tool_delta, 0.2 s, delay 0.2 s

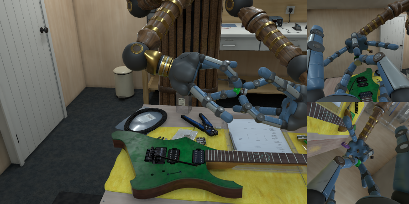R 207 308 684, 93 28 -22, 23 -94 -24, 9, tips 0 -13 179, 132 0 169, 0 15 179, -131 0 169. L 242 318 672, -93 -23 28, 36 -64 68, 17, tips 0 17 177, 128 0 172, 0 -19 178, -128 0 172. Camera 1532, -2 45 89, 100 4 0

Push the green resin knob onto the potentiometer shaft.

R501500510500500500491t500505497i491500506m500492496r508500505 L500500503500500500485t500490495i500500500m501516491r500500500
